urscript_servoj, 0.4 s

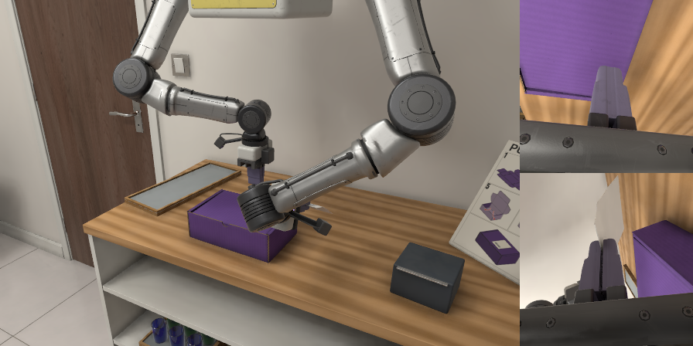R joints -20 37 -107 85 -94 -100 37, -81 -197 172, 93 15 -34, -34 -6 -94, 0. L joints -36 11 -60 109 -26 -82 -17, -21 -6 156, 0 0 -100, 98 20 0, 0. Torso joints 727. Base. Camera -735 -672 581, 68 62 -38, 67 -74 -1
servoj([-0.3456, 0.6386, -1.8606, 1.4793, -1.6377, -1.7417, 0.6532]) # right
rq_move(254) # right
servoj([-0.6204, 0.1921, -1.0471, 1.9036, -0.4460, -1.4279, -0.3024]) # left
rq_move(255) # left
set_torso([0.727])
set_base([0.000, 0.000, 0.0000])

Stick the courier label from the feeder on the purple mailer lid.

servoj([-0.3679, 0.4109, -1.8453, 1.3923, -1.6314, -1.6981, 0.5063]) # right
rq_move(255) # right
servoj([-0.6161, 0.1917, -1.0440, 1.8953, -0.4410, -1.4210, -0.3024]) # left
rq_move(254) # left
